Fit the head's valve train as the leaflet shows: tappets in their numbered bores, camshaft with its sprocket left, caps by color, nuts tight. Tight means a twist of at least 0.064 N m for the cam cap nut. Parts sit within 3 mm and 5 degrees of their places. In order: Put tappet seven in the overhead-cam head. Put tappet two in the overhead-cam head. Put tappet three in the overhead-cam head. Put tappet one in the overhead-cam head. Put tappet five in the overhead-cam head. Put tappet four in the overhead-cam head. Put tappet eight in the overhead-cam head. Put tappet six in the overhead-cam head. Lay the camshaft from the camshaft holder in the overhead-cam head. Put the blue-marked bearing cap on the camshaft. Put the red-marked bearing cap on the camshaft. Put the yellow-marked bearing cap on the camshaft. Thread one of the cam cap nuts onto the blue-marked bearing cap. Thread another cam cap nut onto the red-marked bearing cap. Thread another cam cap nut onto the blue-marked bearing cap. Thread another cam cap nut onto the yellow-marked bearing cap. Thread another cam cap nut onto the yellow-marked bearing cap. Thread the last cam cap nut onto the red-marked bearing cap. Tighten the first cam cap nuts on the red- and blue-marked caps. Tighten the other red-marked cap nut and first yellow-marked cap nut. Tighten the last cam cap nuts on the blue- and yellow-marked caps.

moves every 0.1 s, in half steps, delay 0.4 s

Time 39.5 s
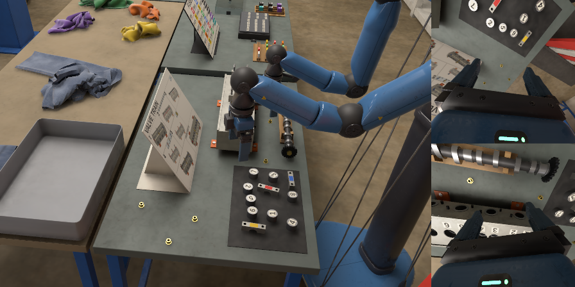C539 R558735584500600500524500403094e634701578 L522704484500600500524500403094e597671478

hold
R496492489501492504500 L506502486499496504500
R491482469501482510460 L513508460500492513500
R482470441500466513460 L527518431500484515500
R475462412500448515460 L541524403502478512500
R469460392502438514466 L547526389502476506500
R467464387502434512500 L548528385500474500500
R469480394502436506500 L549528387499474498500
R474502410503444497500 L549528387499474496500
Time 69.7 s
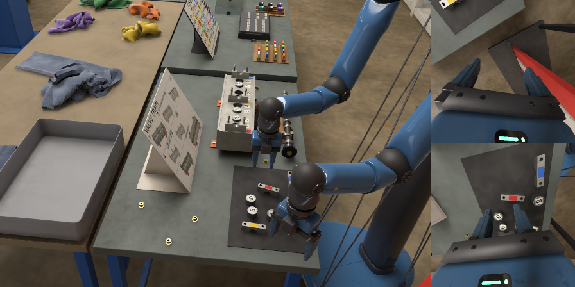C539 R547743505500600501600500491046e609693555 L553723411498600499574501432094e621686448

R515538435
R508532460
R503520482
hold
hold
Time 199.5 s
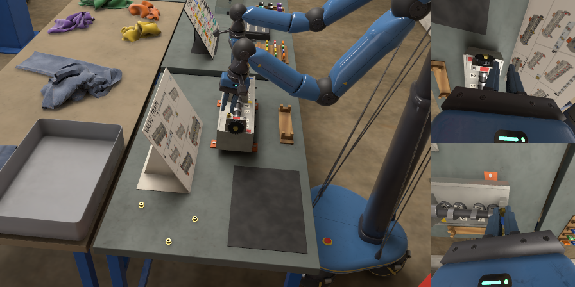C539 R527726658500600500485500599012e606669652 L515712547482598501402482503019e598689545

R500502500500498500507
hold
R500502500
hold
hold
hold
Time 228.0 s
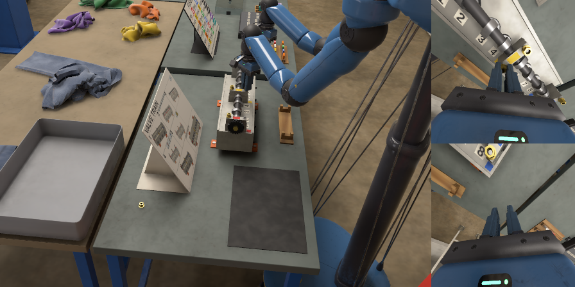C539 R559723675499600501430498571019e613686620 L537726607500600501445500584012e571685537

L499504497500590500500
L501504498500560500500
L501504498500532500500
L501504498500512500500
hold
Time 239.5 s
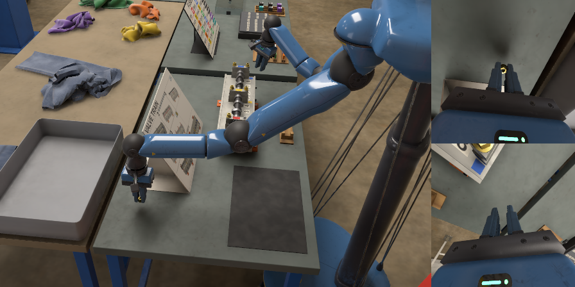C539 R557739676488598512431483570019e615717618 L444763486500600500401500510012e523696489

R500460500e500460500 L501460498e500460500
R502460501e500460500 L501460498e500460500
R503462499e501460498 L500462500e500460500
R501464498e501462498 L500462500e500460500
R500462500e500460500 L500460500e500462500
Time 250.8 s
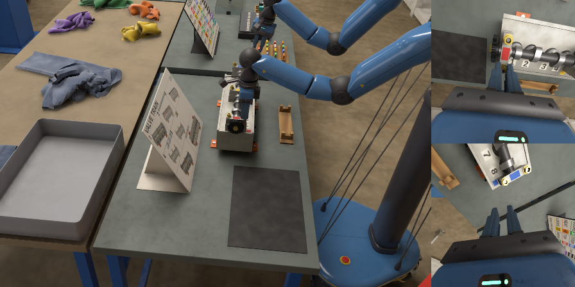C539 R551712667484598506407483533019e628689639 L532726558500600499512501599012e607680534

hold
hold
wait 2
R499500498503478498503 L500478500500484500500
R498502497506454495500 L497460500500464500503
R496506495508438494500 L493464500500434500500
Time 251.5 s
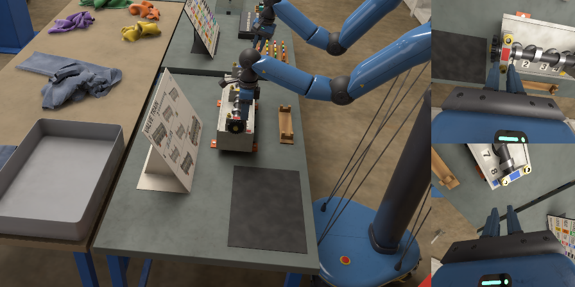C539 R551712667484598506407483533019e628689639 L532727558500600499512501599019e607680534

R495508494510426493500 L491480501500406500500
R494506492512418493500 L491488501500392500500
R492506493512414493500 L490492500500386500500
R494506495510412493500 L490496500500384500500
R495506494510410493500 L491496501500384500500
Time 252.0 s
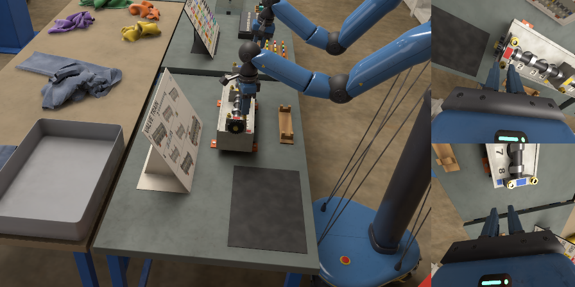C539 R550713666485599505401486497022e627688639 L531720558500600499474500597022e606679534

R495506494510410493500 L490496503500384500500
R495506494510410493500 L488496501501384502500
R492506493510410493500 L490498500501384502500
R494506492508410494500 L491500501500384500500
R494506492507410492500 L491498501500384500500
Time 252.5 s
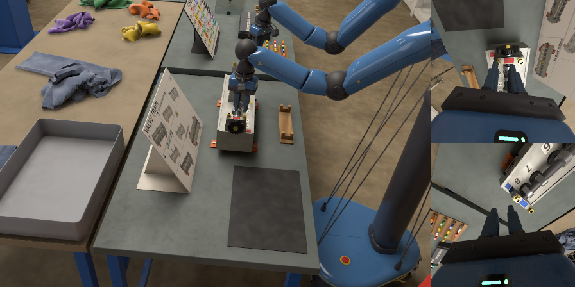C539 R548715664488599504430494429022e626687638 L529719558500600500405501533022e603676535

R494506492507410492500 L488498501500384500500
R494506495506410495500 L490498500500384500500
R494506495506410495500 L491498501500384500500
R495506494505410494500 L491498501500384500500
R494506492504410495500 L488498501501384502500
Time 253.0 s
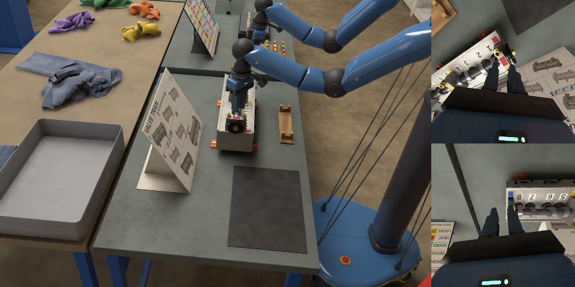C539 R547717662491600503508504400022e623686638 L526718558500600500428500430022e601674535

R494508492504410495500 L490500500501384502500
R494506492504410495500 L490500500500384500500
R494506495502410496500 L488498501500384500500
R494508495502410496500 L490498503500384500500
R495508494502410496500 L491500501500382500500
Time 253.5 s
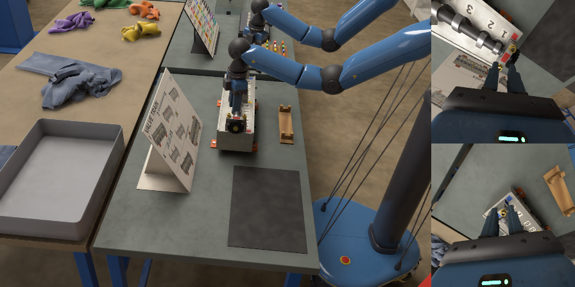C539 R545719660495600502585506448022e621684638 L522718559500600500540500408022e598671535

R494506492500410497500 L490500500501384502500
R494506492500416497500 L490502500501392502500
R495506494500424497500 L493508500500404500500
R496508495499436498500 L496520501500434500500
R498506497499452498500 L497530500500464500500
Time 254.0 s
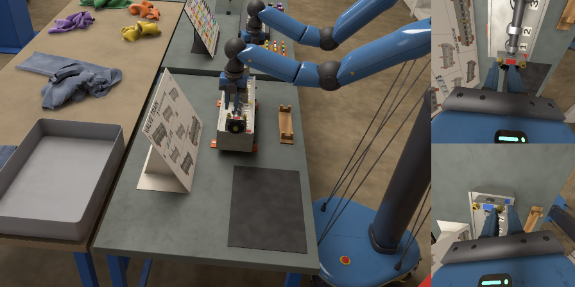C539 R543721659498600501595502531022e619683638 L519718559500600500600500495022e596668536

R499502498500474500500 L500522500500486500500
R500500500
R501500502500500500500
hold
R502500499
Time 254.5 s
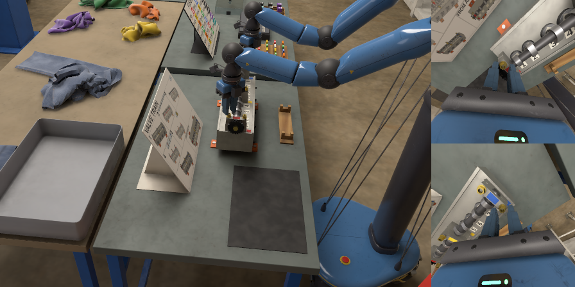C539 R541723657500600500561500579022e617682638 L518723559500600500583500556022e594667536

R499506498 L500504500
R497512500 L500510500
R498512501 L500512500500498500500
R500510500 L502512499
R500508500
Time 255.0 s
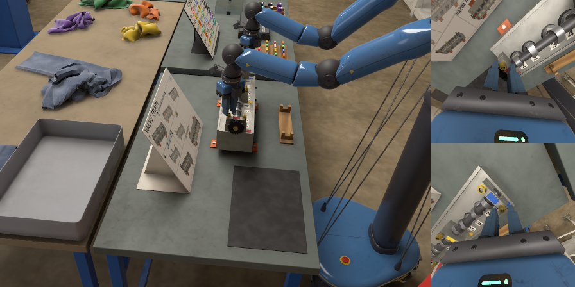C539 R542723657500600500560500580022e617682638 L518723559500600500583500556022e594667536

hold
hold
R502498499500500500485 L500500500500500500485
hold
hold
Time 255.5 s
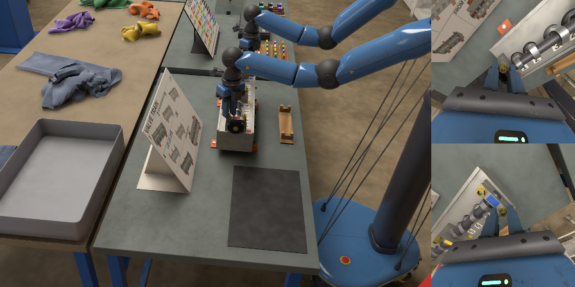C539 R541727657500600500560500580022e617682637 L518726559500600500583500556022e595667536

hold
hold
hold
hold
hold
hold
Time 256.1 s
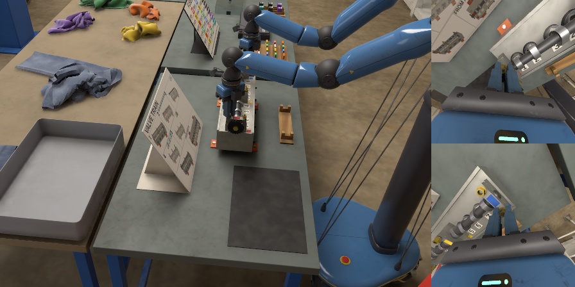C539 R541727657500600500560500580012e617682637 L518726559500600500583500556012e594667536

hold
R501500502
R502500503
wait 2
R501500502500550500500 L500498500500550500500
R501500502500600500500 L500500500500598500500
R502500503500616500500 L500500500500612500500
R502500503502618499500 L500500500500614500500
R502500503502620499500 L500500500500616500500
R502500503502620499500 L502500499500616500500
R502500503500620500500 L500500500500616500500
R502500503500620500500 L500500500500614500500
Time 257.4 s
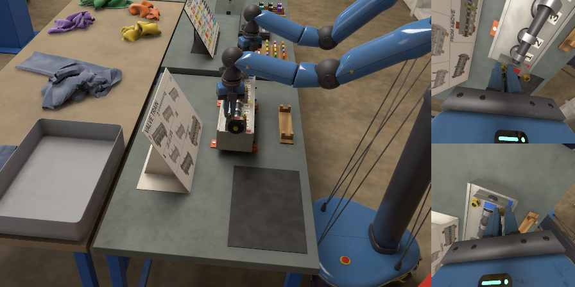C539 R541727657500600499594501534012e617682637 L518726559500600500600500502012e594667536

R504500502499620498500 L500500500500614500500
R504500502500620497500 L500500500500616500500
R504500502500620497500 L500500500500614500500
R504500502499620498500 L500500500500614500500
R504500502500620500500 L500500500500616500500
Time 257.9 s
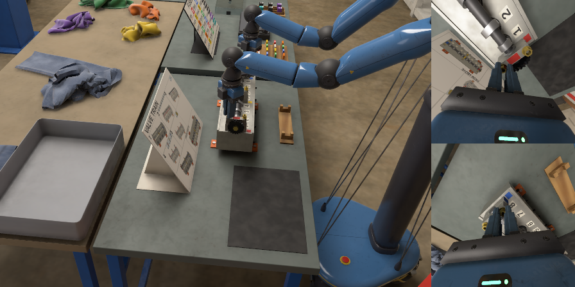C539 R541727657499600500571501430012e617682637 L518726559500600500548500412012e594667536

R504500502502620499500 L500500500500616500500
R504500502499620498500 L500500500500616500500
R504500502499618498500 L500500500500614500500
R504500502500620497500 L500500500500614500500
R504500502502620499500 L500500500500616500500
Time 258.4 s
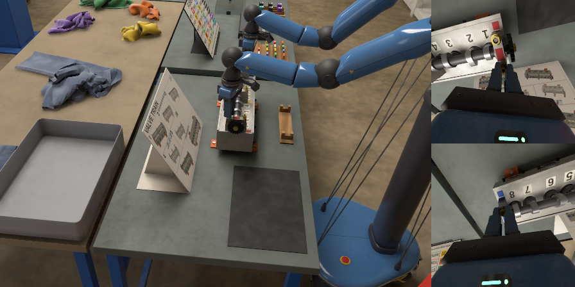C539 R541727657499600500467500405012e617682637 L518726559500600500444500417012e594667536

R503500500500620500500 L500500500500616500500
R503500500500620500500 L500500500500614500500
R503500500500620500500 L500500500500614500500
R503500500500618500500 L500500500500616500500
R503500500499618498500 L500500500500616500500
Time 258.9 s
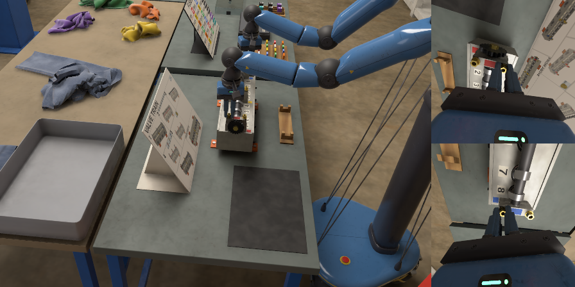C539 R541727657500600500401500488012e617682637 L518727559500600500401500512012e594667536

R503500500499618498500 L500500500500610500500
R501500502500608500500 L500500500500586500500
R501500502502590499515 L500500500500556500514
R501500502502554499507 L500500500500528500507
L500500500500510500500
